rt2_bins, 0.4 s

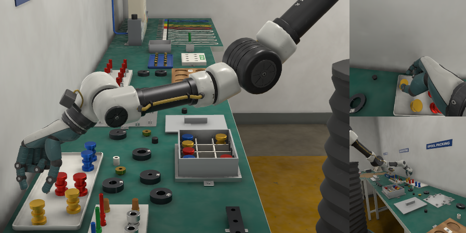R 683 -354 89, 33 28 -90, 69 -72 2, 19, tips 15 23 124, 15 71 126, 6 43 74, -10 40 66, -21 39 59. Base. Camera 877 531 551, -47 -81 -35, -86 50 0

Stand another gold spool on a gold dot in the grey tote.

0 128 128 125 129 127 129 205 128 128 128 128 128 128 128 128 128 128 128 128 128 128 128 128 128 128
